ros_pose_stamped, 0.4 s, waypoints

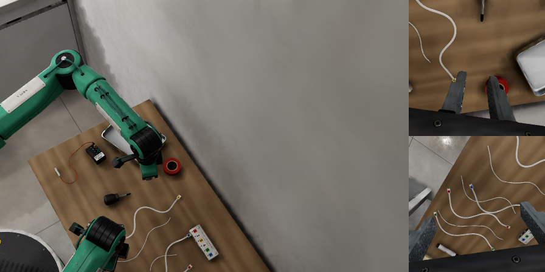R 574 70 1131, 0 0 -100, 0 100 0, 110. L 586 377 1031, -1 1 -100, -41 91 1, 28. Camera 785 -227 2487, -3 47 -88, 98 20 7
right_pose: {position: {x: 0.5737, y: 0.0703, z: 1.1306}, orientation: {x: 0.000, y: -1.000, z: 0.001, w: 0.001}}
right_gripper: {position: 0.1100}
left_pose: {position: {x: 0.5859, y: 0.3772, z: 1.0305}, orientation: {x: 0.208, y: -0.978, z: -0.004, w: 0.003}}
left_gripper: {position: 0.0278}

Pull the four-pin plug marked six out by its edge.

right_pose: {position: {x: 0.5739, y: 0.0706, z: 1.1304}, orientation: {x: 0.000, y: -1.000, z: 0.000, w: 0.001}}
left_pose: {position: {x: 0.6956, y: 0.2795, z: 1.0000}, orientation: {x: 0.329, y: -0.944, z: 0.001, w: -0.001}}
